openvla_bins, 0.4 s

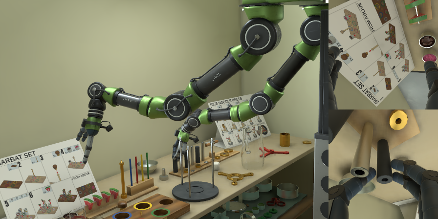R 56 239 2102, -34 94 7, 28 18 -94, 23, tips 0 -20 146, 12 20 146, -12 20 146. L -326 157 1674, -40 83 39, 27 51 -82, 126, tips 0 75 145, 12 -74 147, -12 -74 147. Base. Camera 744, -5 -98 -20

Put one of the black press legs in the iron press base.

128 128 128 128 128 128 5 128 129 128 128 128 128 128 123 128 128 128 128 128 128 128 255 128 128 128 128 128 128 128 128 128 128 128 128
